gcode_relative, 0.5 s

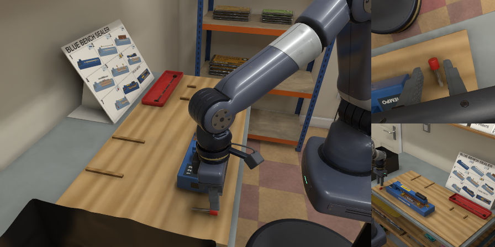R 413 317 930, -12 0 -99, 0 100 0, 34. Base. Camera 381 759 1408, 20 -82 -54, -97 -25 2

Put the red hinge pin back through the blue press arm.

G91 G1 X0.3 Y-0.8 Z-31.9 A-0.1 B0.1 C0.5 S33.6
